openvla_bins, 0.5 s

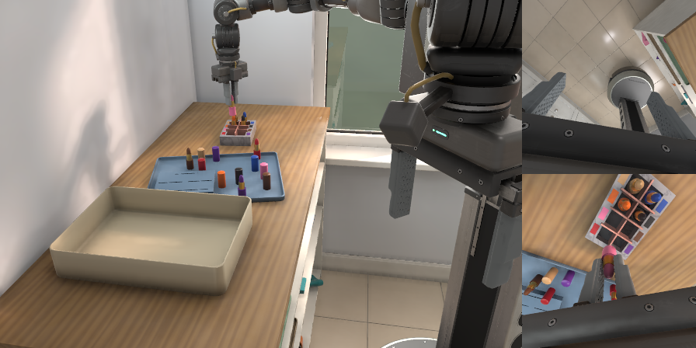R -96 -241 1579, 3 89 45, 78 -30 54, 15. L 169 56 446, 3 89 46, -43 -40 81, 110. Base. Camera 1519, -3 -89 -46

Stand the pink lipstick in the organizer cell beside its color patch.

126 145 159 128 128 128 21 128 128 128 128 128 128 255 128 128 128
